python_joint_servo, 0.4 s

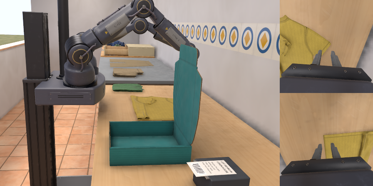R joints -13 56 -20 76 -5 50 94, 577 -194 102, 0 0 -100, -100 0 0, 30. L joints -15 74 -23 42 2 67 97, 663 115 100, 0 0 -100, 100 -1 0, 31. Torso joints 579. Base. Camera 178 -1449 458, 13 96 -25, 99 -12 3
right.servo_j([-0.218, 0.984, -0.353, 1.321, -0.081, 0.872, 1.643])
right.gripper.move(0.030)
left.servo_j([-0.267, 1.299, -0.398, 0.740, 0.037, 1.177, 1.693])
left.gripper.move(0.031)
torso.move(0.579)
base.move(0.000, 0.000, 0.000)

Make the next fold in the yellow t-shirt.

right.servo_j([-0.185, 1.069, -0.346, 1.289, -0.071, 0.812, 1.636])
left.servo_j([-0.225, 1.399, -0.393, 0.651, 0.041, 1.155, 1.691])
